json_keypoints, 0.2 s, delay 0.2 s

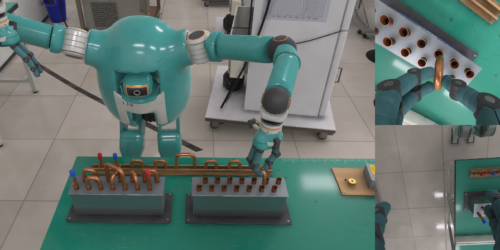R 336 -342 1202, 0 0 -100, 0 100 0, 126, tips 0 -75 146, 12 74 147, -12 74 147. L 538 420 991, 3 -4 -100, -49 87 -5, 8, tips 0 13 145, 12 -11 147, -12 -11 147. Base. Camera 1313 233 1748, -79 -3 -61, -3 100 -1
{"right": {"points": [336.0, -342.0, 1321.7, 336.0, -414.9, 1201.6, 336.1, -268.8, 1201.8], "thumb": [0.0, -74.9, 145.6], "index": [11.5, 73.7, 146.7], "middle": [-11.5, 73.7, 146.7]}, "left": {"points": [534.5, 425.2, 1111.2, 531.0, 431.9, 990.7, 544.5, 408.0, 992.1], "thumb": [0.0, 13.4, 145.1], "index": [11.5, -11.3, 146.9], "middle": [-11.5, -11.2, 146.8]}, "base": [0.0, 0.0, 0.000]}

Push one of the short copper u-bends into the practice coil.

{"right": {"points": [336.2, -342.3, 1321.3, 336.2, -415.2, 1201.2, 336.3, -269.1, 1201.4]}, "left": {"points": [533.2, 421.8, 1104.4, 531.7, 425.3, 984.1, 541.8, 408.1, 985.1], "thumb": [0.0, 3.8, 141.5], "index": [11.5, -2.6, 143.7], "middle": [-11.5, -2.5, 143.5]}}
